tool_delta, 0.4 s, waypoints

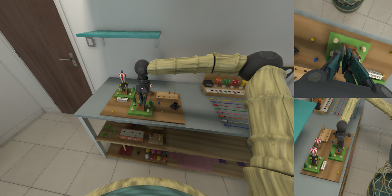R -24 439 521, 0 100 0, -99 0 14, 7. Camera 554, 0 62 78, 100 0 0

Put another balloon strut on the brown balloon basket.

R500499507500500500493
